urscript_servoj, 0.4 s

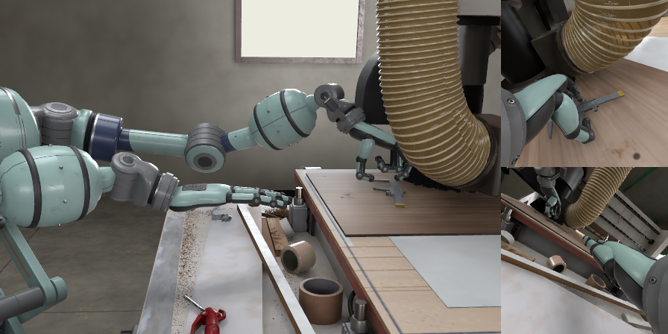R joints 91 2 -92 81 -149 41 -111, 614 239 91, 37 37 -85, 64 56 53, 30, tips 55 104 74, 27 144 97, 4 154 102, -18 145 97. L joints 73 47 -19 50 41 -75 20, 697 595 131, 24 -21 -95, -82 -56 -9, 24, tips 16 -19 107, 16 -74 108, 6 -43 74, -10 -41 66. Torso joints 169. Camera 1225 -433 439, -64 73 -24, 75 66 1
servoj([1.5949, 0.0264, -1.6142, 1.4205, -2.5930, 0.7143, -1.9302]) # right
rq_move(177) # right
set_thumb([0.055, 0.104, 0.074]) # right
set_index([0.027, 0.144, 0.097]) # right
set_middle([0.004, 0.154, 0.102]) # right
set_ring([-0.018, 0.145, 0.097]) # right
servoj([1.2762, 0.8139, -0.3261, 0.8714, 0.7186, -1.3095, 0.3478]) # left
rq_move(191) # left
set_thumb([0.016, -0.019, 0.107]) # left
set_index([0.016, -0.074, 0.108]) # left
set_middle([0.006, -0.043, 0.074]) # left
set_ring([-0.010, -0.041, 0.066]) # left
set_torso([0.169])

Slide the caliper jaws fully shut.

servoj([1.5892, -0.1391, -1.6464, 1.0910, -2.5012, 0.5516, -2.0276]) # right
set_index([0.027, 0.144, 0.096]) # right
set_ring([-0.018, 0.145, 0.098]) # right
servoj([1.4139, 0.7332, -0.3578, 0.5868, 0.6843, -1.1893, 0.2286]) # left
rq_move(190) # left
set_index([0.017, -0.074, 0.108]) # left
set_middle([0.006, -0.044, 0.073]) # left
set_ring([-0.010, -0.040, 0.065]) # left
